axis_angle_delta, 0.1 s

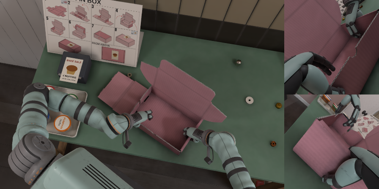R 455 -84 20, 1 10 -99, 4 99 10, 6, tips 13 29 105, 17 47 104, 4 48 104. L 389 101 77, 17 -6 -98, -93 33 -18, 40, tips 12 -13 105, 18 -66 105, 4 -66 105. Base. Camera 69 -109 1347, 30 21 -93, 57 -82 0

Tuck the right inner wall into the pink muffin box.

right position: -0.2 -0.1 -1.8; rotation: -0.23 0.66 0.72 0.4; gripper: 0.0; thumb: 0.0 0.1 0.0; index: 0.0 -0.1 0.0; middle: 0.0 0.0 0.0
left position: 0.3 -0.1 -0.1; gripper: 2.4; thumb: 0.1 -1.0 -0.2; index: 0.0 0.0 0.0; middle: 0.0 0.0 0.0
base: 0.0 0.0 0.0
